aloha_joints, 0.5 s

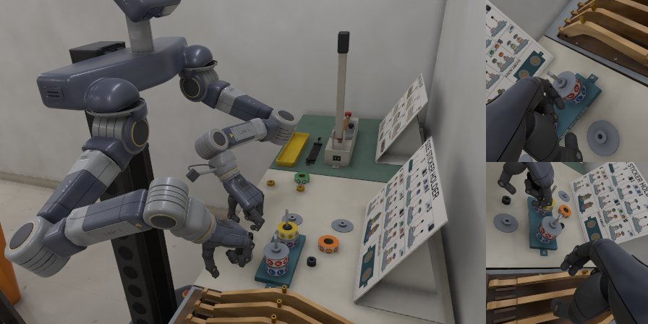R joints 91 64 -72 104 96 -88 -47, 381 -337 166, 0 0 -100, 55 83 -1, 44, tips 15 18 124, 24 76 126, 6 77 126, -10 40 66, -22 39 59. L joints -6 65 -88 105 29 -96 85, 343 -124 103, 0 0 -100, -94 34 0, 23, tips 16 -20 106, 16 -73 108, 6 -43 74, -10 -40 66, -21 -39 60. Torso joints 589. Base. Camera 637 -874 697, -32 83 -45, 94 34 -5
[-0.097, 1.132, -1.542, 1.836, 0.504, -1.671, 1.477, 0.24, 0.016, -0.020, 0.106, 0.016, -0.073, 0.108, 0.006, -0.043, 0.074, -0.010, -0.040, 0.066, -0.021, -0.039, 0.060, 1.586, 1.123, -1.252, 1.814, 1.669, -1.532, -0.816, 0.46, 0.015, 0.018, 0.124, 0.024, 0.076, 0.126, 0.006, 0.077, 0.126, -0.010, 0.040, 0.066, -0.022, 0.039, 0.059, 0.589, 0.000, 0.000, 0.000]

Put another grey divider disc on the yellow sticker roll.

[-0.158, 0.997, -1.660, 1.730, 0.352, -1.662, 1.673, 0.24, 0.016, -0.019, 0.107, 0.016, -0.073, 0.108, 0.006, -0.043, 0.074, -0.010, -0.040, 0.066, -0.021, -0.039, 0.060, 1.585, 1.123, -1.252, 1.815, 1.670, -1.533, -0.815, 0.45, 0.015, 0.018, 0.124, 0.024, 0.076, 0.126, 0.006, 0.076, 0.125, -0.010, 0.040, 0.066, -0.021, 0.039, 0.059, 0.589, 0.000, 0.000, 0.000]
